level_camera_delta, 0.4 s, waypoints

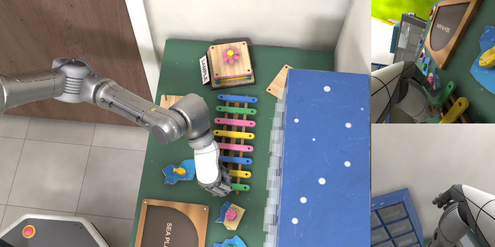R -61 951 99, 58 63 53, 76 -17 -63, 104, tips 9 -10 133, 25 112 135, 7 113 135, -11 113 131. L 11 1312 434, 55 83 -7, 13 0 99, 8, tips 16 -33 134, 16 -68 136, 7 -47 80, -11 -43 71. Base. Camera 1348, -7 90 42, 100 7 0

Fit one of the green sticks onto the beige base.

R500500500500500500500 L500513500500500500502t500501500i500499500m500500499r501500500 B500500500
